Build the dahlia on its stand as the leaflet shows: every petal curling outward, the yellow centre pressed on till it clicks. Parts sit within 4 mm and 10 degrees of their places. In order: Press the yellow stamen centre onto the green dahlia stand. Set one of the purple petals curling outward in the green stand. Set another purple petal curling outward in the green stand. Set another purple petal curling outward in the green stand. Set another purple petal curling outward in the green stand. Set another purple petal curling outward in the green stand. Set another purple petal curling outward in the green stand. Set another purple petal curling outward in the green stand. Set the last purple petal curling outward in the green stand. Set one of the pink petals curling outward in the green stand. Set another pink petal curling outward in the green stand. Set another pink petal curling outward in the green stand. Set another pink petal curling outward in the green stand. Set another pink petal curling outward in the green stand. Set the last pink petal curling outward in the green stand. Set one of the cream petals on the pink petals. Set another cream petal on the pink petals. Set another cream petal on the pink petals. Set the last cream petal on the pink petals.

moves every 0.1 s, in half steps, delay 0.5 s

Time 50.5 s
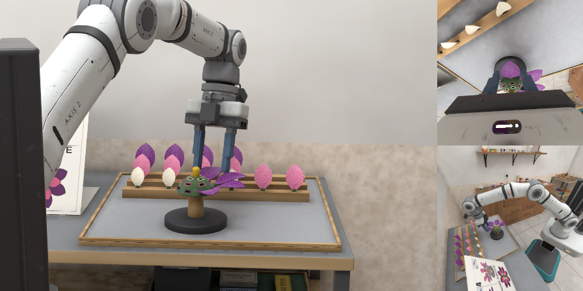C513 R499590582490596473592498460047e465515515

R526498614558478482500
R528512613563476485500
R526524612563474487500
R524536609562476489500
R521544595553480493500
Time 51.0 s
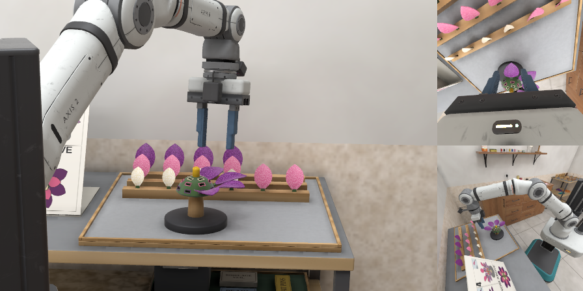C513 R502580591497599488594498465047e463513514

R518546575543484494500
R513542551531490497500
R508536531521494499500
R504522516
hold
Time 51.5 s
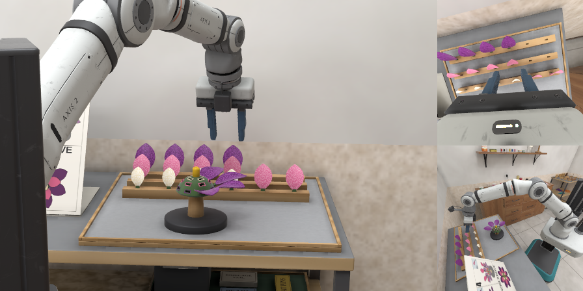C513 R508583618507592538599499485047e464512513

hold
hold
hold
R500508504500500500506
R500516511
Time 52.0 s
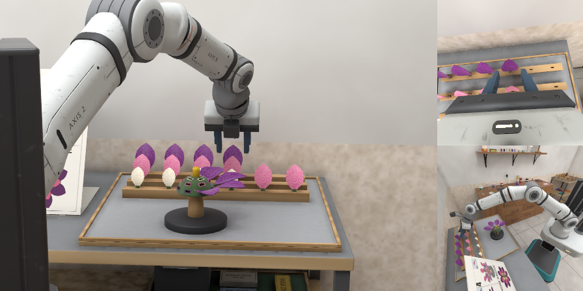C513 R511593631505581559600499493047e467518516

R502524516
R502522516
R501520515
R501514513
R500508506
hold
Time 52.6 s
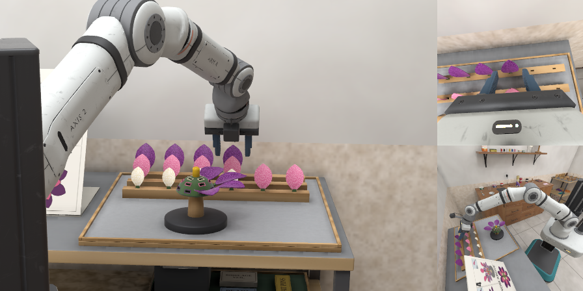C513 R511595632505581559600499493053e467520517

hold
hold
hold
R500500500500500500486
hold
